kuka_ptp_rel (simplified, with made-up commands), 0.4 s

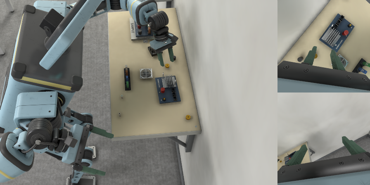R joints 115 132 -35 144 105 -65 -137, 289 -451 342, 85 -15 -51, -25 -96 -13, 110. L joints 110 39 -75 99 -93 76 -6, 564 117 88, 18 -37 -91, -90 -44 0, 44. Torso joints 386. Base. Camera 386 -881 1272, 2 57 -82, 100 -8 -3

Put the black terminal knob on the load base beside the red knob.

L: PTP_REL {A1 -6.68, A2 11.61, A3 4.12, A4 5.14, A5 -3.09, A6 -12.44, A7 2.49}
